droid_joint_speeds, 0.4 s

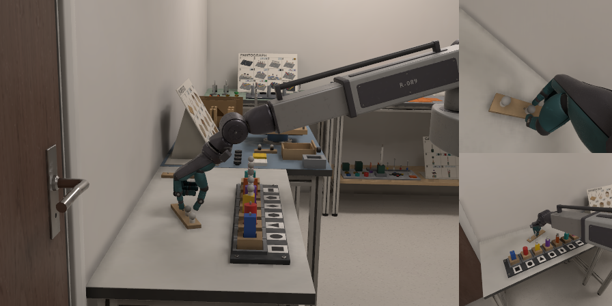R joints -7 74 163 -8 -37 12, 776 90 37, 1 0 -100, 100 0 1, 7, tips 15 28 122, 15 65 123, 6 36 87, -8 32 78, -18 32 70. Torso joints 693. Base. Camera 626 1568 504, 3 -98 -22, -100 -3 2

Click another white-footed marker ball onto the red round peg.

[0.00, -0.02, 0.004, 0.00, 0.02, 0.00, 0.99, 0.000, 0.006, 0.000, 0.001, 0.003, 0.000, 0.000, 0.000, 0.000, 0.000, 0.000, 0.000, 0.000, 0.000, 0.000, 0.000, 0.000, 0.000, 0.000]
